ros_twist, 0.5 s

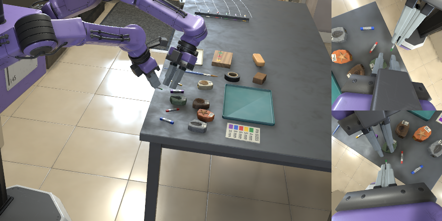R 547 139 940, 33 37 -87, 74 -67 0, 3. L 592 184 924, -24 -45 -86, -88 48 0, 22. Camera 847 -1164 1641, -16 84 -52, 97 24 8

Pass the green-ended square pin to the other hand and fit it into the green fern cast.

right_twist: {linear: {x: -0.019, y: 0.027, z: -0.021}, angular: {x: 0.10, y: -0.11, z: -0.27}}
right_gripper: {position: 0.000}
left_twist: {linear: {x: 0.019, y: 0.008, z: -0.013}, angular: {x: 0.14, y: -0.04, z: 0.70}}
left_gripper: {position: 0.029}
